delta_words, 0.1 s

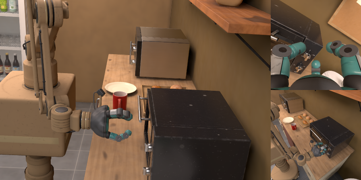R 2 541 1042, 100 0 2, 2 0 -100, 49, tips 0 -35 119, 30 18 120, -30 18 120. Camera 1723, 2 37 93, 100 -6 0

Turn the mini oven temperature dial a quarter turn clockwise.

R down 22 open 1t500500500i500500500m500500500
